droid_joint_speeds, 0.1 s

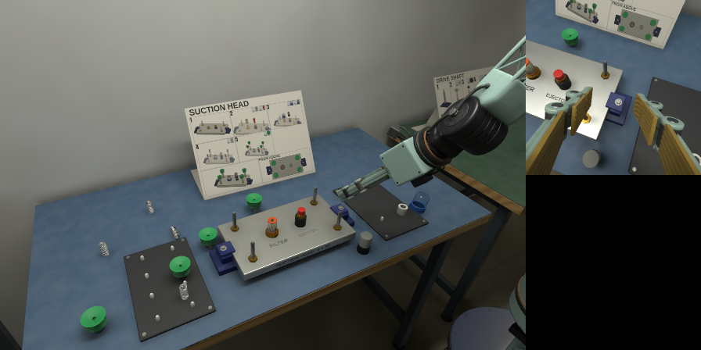R joints 24 20 128 -81 29 -52, 589 -431 155, 16 -60 -78, -98 -19 -5, 72. Torso joints 24. Base. Camera 1161 93 707, -39 -72 -57, -88 47 1

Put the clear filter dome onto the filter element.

[0.21, -0.10, -0.07, 1.33, 0.03, -0.87, 0.59, 0.000, 0.000, 0.000, 0.00]
